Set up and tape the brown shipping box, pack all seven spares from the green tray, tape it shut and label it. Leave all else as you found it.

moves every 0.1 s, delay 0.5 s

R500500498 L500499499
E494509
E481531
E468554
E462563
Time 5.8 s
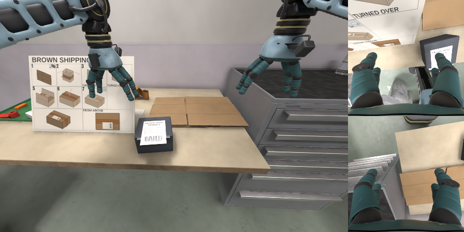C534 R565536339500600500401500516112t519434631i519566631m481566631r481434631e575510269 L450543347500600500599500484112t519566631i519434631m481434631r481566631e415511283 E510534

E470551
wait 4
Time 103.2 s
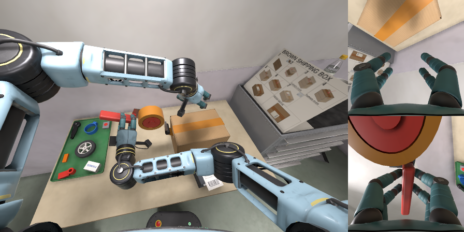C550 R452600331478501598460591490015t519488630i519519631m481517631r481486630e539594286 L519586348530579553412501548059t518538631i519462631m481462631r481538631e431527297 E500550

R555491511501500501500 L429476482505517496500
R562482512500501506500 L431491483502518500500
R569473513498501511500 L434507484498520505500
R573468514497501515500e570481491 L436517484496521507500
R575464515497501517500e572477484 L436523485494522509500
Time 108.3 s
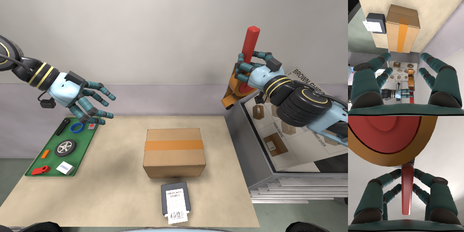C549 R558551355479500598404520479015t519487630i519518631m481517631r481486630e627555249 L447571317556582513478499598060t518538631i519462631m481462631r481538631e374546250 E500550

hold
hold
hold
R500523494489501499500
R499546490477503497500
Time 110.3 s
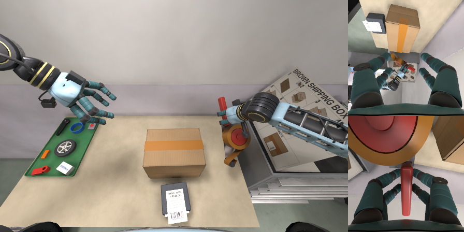C550 R558617344494587549403506478015t519486631i519517630m481516630r481485630e618567266 L447571317556582513478500598060t518538631i519462631m481462631r481538631e374546250 E500550

R500570497
R501555497
R501538498500500499500
R501524499
R501517499
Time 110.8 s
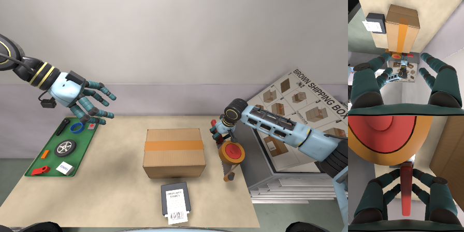C550 R558649339499600505402500481015t519486631i519517630m481516630r481485630e606578278 L447571317556582513478500598060t518538631i519462631m481462631r481538631e374546249 E500550

R500510499
hold
hold
hold
R501500499t500521490i501466479m501466480r501533481 Lt500505500i500495500m500495500r500505500
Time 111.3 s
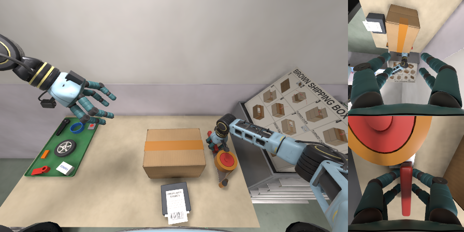C550 R558672339500600500402500482015t518485631i519517630m481516630r481485630e598587280 L447571317556582512478500598060t518538631i519462631m481462631r481538631e374546249 E500550

Rt500508497i500487495m500487495r500512495
Rt500499500i500501500m500501500r500499500
Rt500497500i500503500m500503500r500497500
Rt500495500i500504500m500505500r500495500
Rt500481500i500517500m500517500r500483500
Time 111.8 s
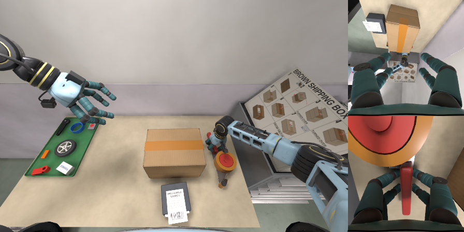C550 R558675339501600500402501482015t518486631i519517630m481516630r481485630e596588280 L447571317556582512478500598060t518538631i519462631m481462631r481538631e374546249 E500550

Rt500473500i500528500m500527500r500474500
Rt500479499i500521500m500520500r500479500
Ri500511500
Rt500497500
R500498499m500501500
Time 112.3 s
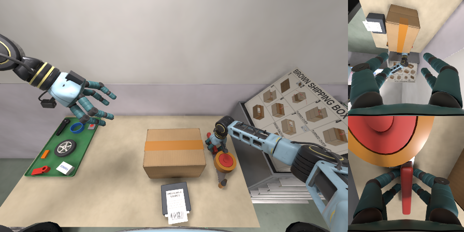C550 R558675339501600500402501482024t518481631i519521631m481521631r481481631e596588280 L447571317556582512479500598069t518542631i519457631m481458631r481542631e374546250 E500550

R500488499
R500475499r500499500
R500456499500500501500
R501440499499501501500e519476499
R501427498499504501500e519471501
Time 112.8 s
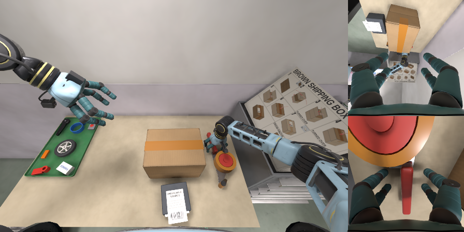C550 R558675339500600500402500482070t518457631i519543631m481543631r481458631e596588280 L447571317556582512479500598069t518542631i519457631m481458631r481542631e374546250 E500550

R500420497498509501500
R500416495495521502500
R499418493492533504500
R499432492489542505500
R499450492489544505500
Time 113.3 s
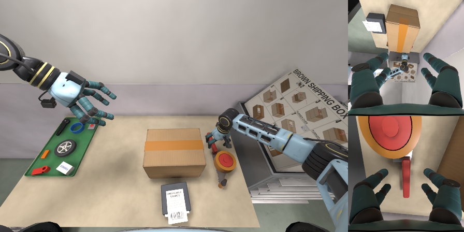C550 R558659339500600500402500482070t518457631i519543631m481543631r481457631e601583279 L447571317556582512479500598069t518542631i519457631m481458631r481542631e374546250 E500550

R500472494492532504500 Le500504503
R500487496
Le500509505
R500499499499501500500e499497502 Le501511505
Le500513507
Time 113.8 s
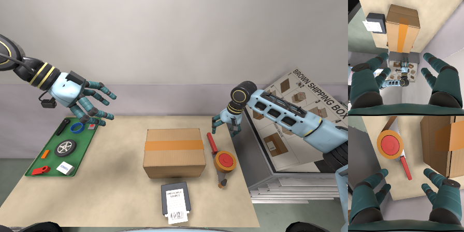C550 R557626337494600494403495523070t518457631i519543631m481543631r481457631e608572279 L447572317556582512479500598069t518542631i519457631m481458631r481542631e374546250 E500550

Re499497502 Le501513506
Re499500501 Le502514506
Re499500501 Le502516507
Re499500501 Le503518508
Le504521509
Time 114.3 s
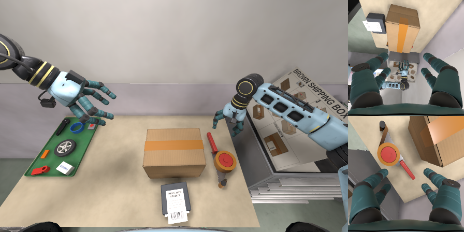C550 R557621336490599490410495543070t518457631i519543631m481543631r481457631e608571279 L447571317556582512479500598069t518542631i519457631m481458631r481542631e374548251 E500550

Le505525510
Le509530515
Le512536517
Le517543520
R500499498499503500500 L500502499501502501500e523546523
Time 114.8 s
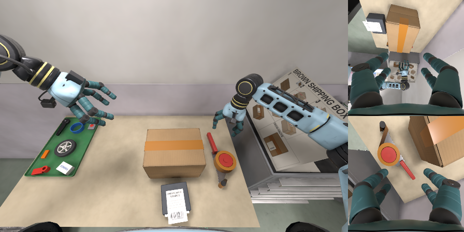C550 R557621336490599490410495543070t518457631i519543631m481543631r481457631e608570279 L447571317556582512479500598069t518542631i519457631m481458631r481542631e375554253 E500550

R500499496497516502500 L500512499507511504500e522542517
R499500493494531504500 L499524499513521507500e516531507
R499500491491542505500 L499532499518529510500
R499500490490547505500 L499535499520532511500
R499499490490548505500 L499536499521533511500
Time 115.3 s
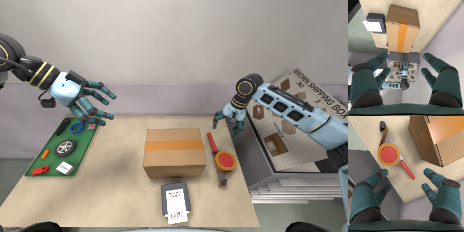C550 R557621336490599490410495543070t518457631i519543631m481543631r481457631e608570279 L447571317556582513479500598069t518542631i519457631m481458631r481543631e378567258 E500550

R499500490490548506500 L498537499520533511500
R499500490490548506500 L498536499520533511500
R499500490490548506500 L498536499520533511500
R499499490490548506500 L498536499521533511500
R498500489490548506500 L498536499521533511500
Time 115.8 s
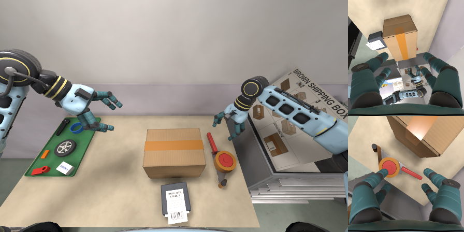C550 R556621333479597488443498582070t518457631i519543631m481543631r481457631e610571276 L447583318551585512514478597069t518542631i519457631m481458631r481543631e384580260 E500550

R498500489490548506500 L498536499521533511500
R498500489490548506500 L498536499520533511500
R498499490490548506500 L498536499520533511500
R498499490490547506500e511487481 L497537499521532511500e496501481
R498500489490547506500 L497538498522529510500e495499476
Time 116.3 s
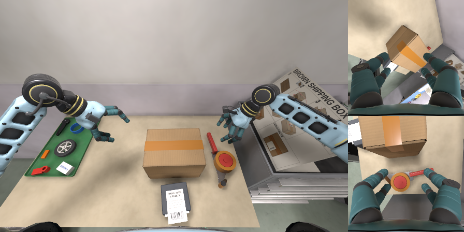C550 R555621329464593495512510599070t518457631i519543631m481543631r481457631e616571268 L446599318543589515562459567069t518542631i519457631m481458631r481543631e383583254 E500550

R497500489491547506500 L495540499525525509500e493496470
R498506489495543506500 L493544499530516507500e492493457
R500513492502537506500 L492547499535507505500e497497447
R504526495515524506500 L492544498536502503500e506506443
R507537498526512504500 L493539497534500502500
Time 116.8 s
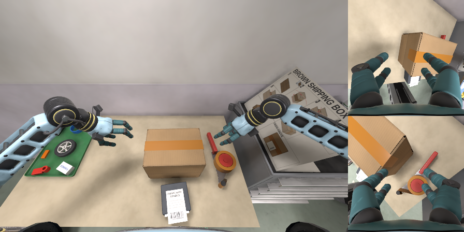C550 R554621326458590510572526564070t518457631i519543631m481543631r481457631e621567259 L445615319538590522590459516069t518542631i519457631m481458631r481543631e381584247 E500550

R508539498530503503500 L494532497529500501500
R504529497525499502500 L497522497522499501500
R501518496518499501500 L499512498515499500500e520518473
R499512497513499500500 L500506499511499500500e518516479
R499509499511500500500 L501504499509500500500e517514483
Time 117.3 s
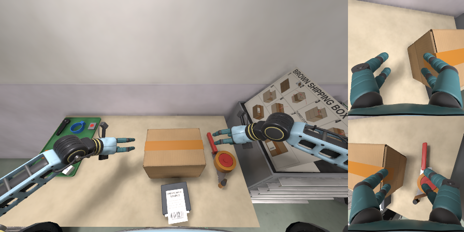C549 R555627324462585536592533519070t518457631i519543631m481543631r481457631e625562250 L442634320536576554593469482069t518542631i519457631m481457631r481543631e380583229 E500550

R499508499511500500500e499511494 L501503499508500500500
R495508499511499501500e498520488 L501503499508500500500
R497508499511499501500e495530478 L501503499509499500500
R502508500511500500500e493533471 L501503499509499500500e516510487
R505509499511501500500e490534467 L501504499509500500500
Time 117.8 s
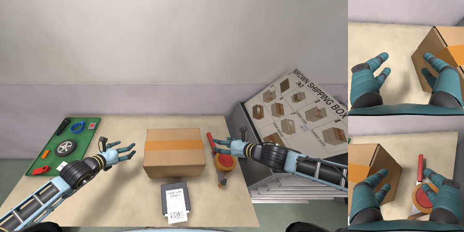C549 R556637324460569560592528528070t518457631i519543631m481543631r481457631e626562245 L441641320535559573594476474069t518542631i519457631m481457631r481543631e387591214 E500550

R502510499518501500500e478549453 L502506499514500501500
R498512500527501501500 L504509499521500501500
R497515499533501501500 L505511499527500501500e524517491
R498518497537502500500e390586424 L506513498530500500500e517516502
R496520496539502500500e376573450 L504513499532499501500e508516515
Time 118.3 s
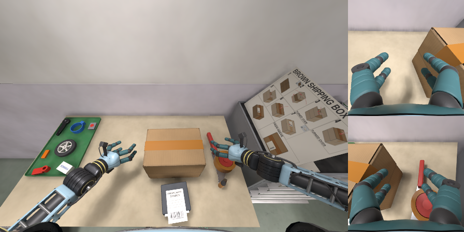C549 R555641325459558570591524534070t518457631i519543631m481543631r481457631e625571239 L441643320535549580594480472069t518542631i519457631m481457631r481543631e393595209 E500550

R493515497532502501500e400549478 L502511500525499501500e503512518
R493508499e441525496 L500506501515499501500
Re477509501 L500502501506500500500
hold
hold
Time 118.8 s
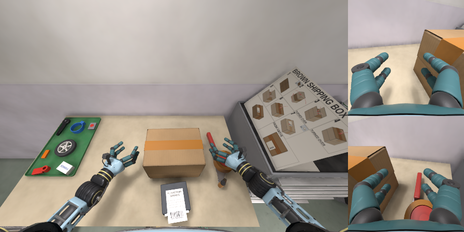C549 R555646326458524587591510541070t518457631i519543631m481543631r481457631e603599213 L444646321535520592594492466069t518542631i519457631m481457631r481543631e401601206 E500550

hold
hold
hold
R500500502 L500500501
R500500502 L500500502
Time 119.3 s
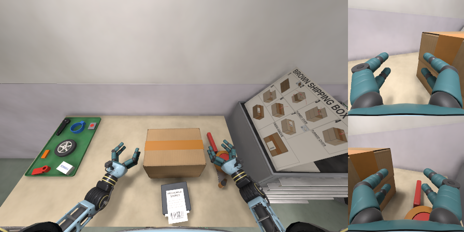C549 R553648325459504591591502541070t518457631i519543631m481543631r481457631e578611207 L444648321534503594594499466069t518542631i519457631m481457631r481543631e402604210 E500550

hold
hold
hold
R490505500510500500500 L510506500509500500500e507510511
R480510500518500500500 L519511500518500500500e514518523
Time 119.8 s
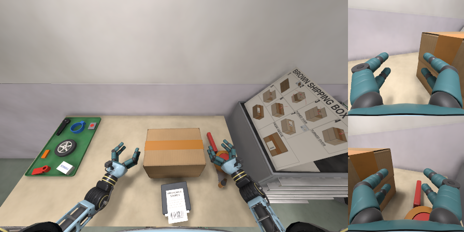C549 R553648325459504591591502541070t518457631i519543631m481543631r481457631e578612207 L444648321534503594594499466069t518542631i519457631m481457631r481543631e402604210 E500550

R477510500517500501500 L521510500517500500500e513517523
R480505500510500500500 L517505500e508510515
R486501499 L513501500e503504508
R489500498 L512499499e501502505
R492499498 L509499499e499500504
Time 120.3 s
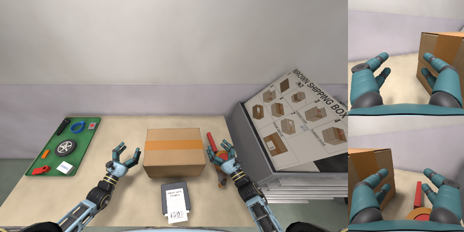C549 R552649326459498591591499541070t518457631i519543631m481543631r481457631e576612208 L446649322534498594594501466069t518542631i519457631m481457631r481543631e403604212 E500550

R494499499 L507499499e498500504
R496496499 L504496500e495498503
R497492500 L503492500t500503500r500503500e493496501
R498483499t500497499r500497500 L502483499e489492499
R499474499t500496499r500496500 L502475499t500505499r500505499e488490495
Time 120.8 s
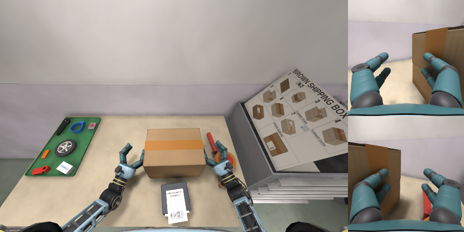C549 R544651325459487590591494541070t518457631i519543631m481543631r481457631e565616212 L452651322534487593594505467069t518542631i519457631m481457631r481543631e407609218 E500550

R499469499t500495499r500495500 L502469499t500506499r500506499e488489491
R499469499t500494500r500494500 L502469499
R499477499 L502477499t500506500r500506500
Rt500493500r500493500 Lt500506500r500507500
Rt500493500r500493500 Lt501507500
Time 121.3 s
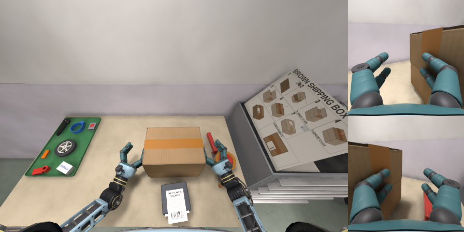C549 R543647325459488590591494541067t518460631i519543631m481543631r481460631e565616210 L453648322534487593594505466067t518540631i519457631m481457631r481540631e404608219 E500550

Rt500492500r500492500 Lr500507500
Rr500492499 Lt501507500r500508500
Rt501492500r500492499 L502499499
Rt501491500r500491499 Lt500508500
R497499500 Lr500508500 B500501500
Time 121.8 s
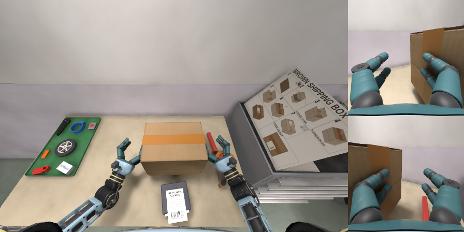C549 R544638325459488590591494541067t518460631i519543631m481543631r481460631e568613206 L453638322534487593594505466068t518541631i519457631m481457631r481541631e400604216 E500550

Rt500491499 B500503500
Rr500491499 Lt500508499r500509500 B500505500
Lt500509499 B500507499
Rt500491499 B500508499
Lr500510499 B500509499
B500509499
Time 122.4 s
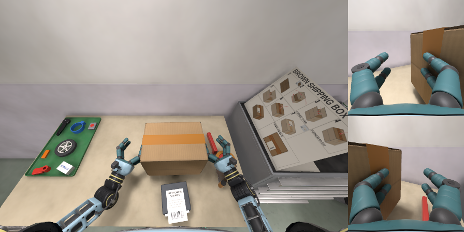C549 R544638325459487590591494541069t519458631i519543631m481543631r481458631e568613206 L453638322534487593594505466068t519542631i519457631m481457631r481542631e400604216 E500550

Rr500490500 Lt500509499 B500510499
Rt500490500 Lr500510499 B500510499
Lt500510499 B500510499
Rr500490499 Lt500510500 B499510500
Lr500511499 B499510500
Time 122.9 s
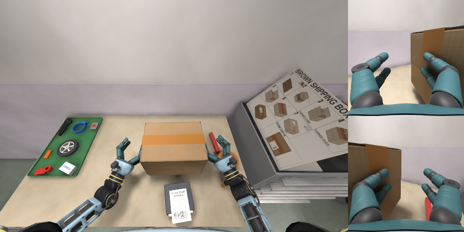C549 R544638325459487590591494541069t519458631i519543631m481543631r481458631e569613206 L453638322534487593594505466069t519542631i519457631m481457631r481542631e400604216 E500550

B500509499
Rt500490499r500490499 B500507499
R497500500 Lt500510499r500511499 B500506499
B500505500
B500504500
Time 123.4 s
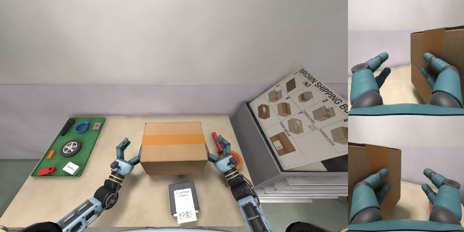C549 R544638325459487590591494541070t519457631i519543631m481543631r481457631e569613206 L453638321534487593594505466069t519542631i519457631m481457631r481542631e400604216 E500550

Rt500490498
Lt500511499
Rr500489499 B500501500
Rt500489499 Lr500511499 B500503500
B500505499
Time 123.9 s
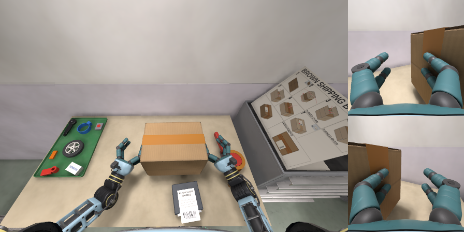C549 R544638325459487590591494541069t519458631i519543631m481543631r481457631e568613206 L453638321534487593594505466069t519542631i519457631m481457631r481542631e400604216 E500550

B500507499
B500508499
Lt499511498r500512498 B500509500
Rt499490499 B500509499
B500510499
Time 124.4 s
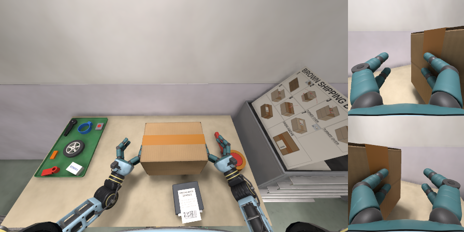C549 R544638325459487590591494541070t519457631i519543631m481543631r481457631e568613206 L453638322534487593594505466070t519543631i519457631m481457631r481543631e399604216 E500550

Lt500510499 B500510499
Lr500511499 B500510499
Rt500489500 B500510499
B500510500
B500509500
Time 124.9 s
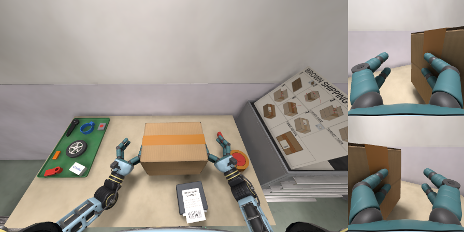C549 R544638325459487590591494541070t519457631i519543631m481543631r481457631e569613206 L453638322534487593594505466070t518543631i519457631m481457631r481543631e400604216 E500550

B500507499
Rr500489498 Lr500511500 B499506499
B499505500
Rt500489499
Lt501510500
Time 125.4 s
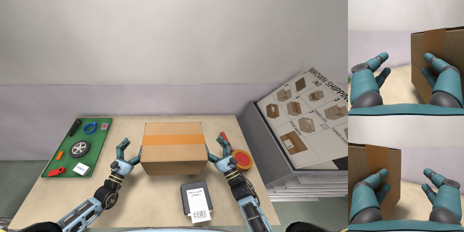C549 R544638325459487590591494541070t518457631i519543631m481543631r481457631e569613206 L453638322534487593594505466070t518543631i519457631m481457631r481543631e400604216 E500550

Rr500489499 B500501499
B500502499
Rt500489498 B500504500
B500505500
B500507499
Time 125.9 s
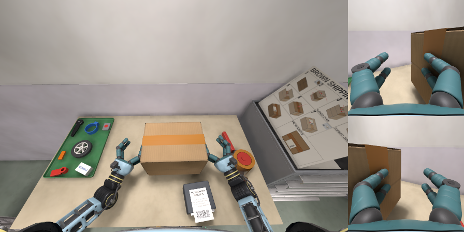C549 R544638325459487590591494541070t518457632i519543631m481543631r481457631e569613206 L453638322534487593594505466070t518543631i519457631m481457631r481543631e400604216 E500550

Rt501489499 B500508499
Rr500490500 Lr500511498 B500509500
B500509500
Lt500510499 B500510499
B500511499
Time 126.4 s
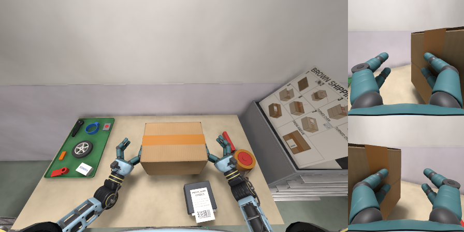C549 R544638325459487590591494541070t518457631i519543631m481543631r481457631e569613206 L453638322534487593594505466070t519543631i519457631m481457631r481543632e400604216 E500550

B500510499
Rt500490499 B500510499
B500509499
B500508499
B500507499
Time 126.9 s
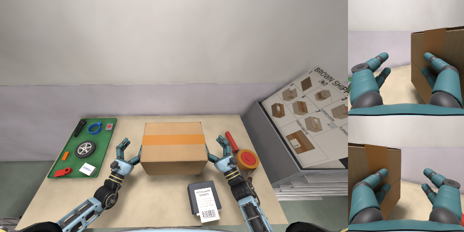C549 R544638325459487590591494541070t519457631i519543631m481543631r481457631e569613206 L453638322534487593594505466070t519543631i519457631m481457631r481543631e400604216 E500550

B500506500
Lt500510498 B500504500
B500503500
hold
Rr500490499 Lr500512499 B500501500
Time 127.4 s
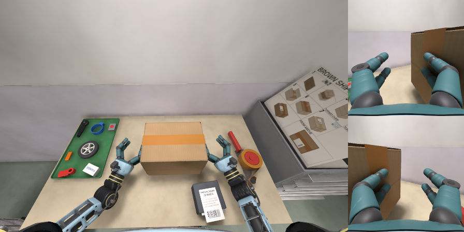C549 R544638325459488590591494541070t519457631i519543631m481543631r481457631e569613206 L453638322534487593594505466070t519543631i519457631m481457631r481543631e400604216 E500550

B500502500
B500504499
B500505499
Lt500510500 B500507499
B500508500
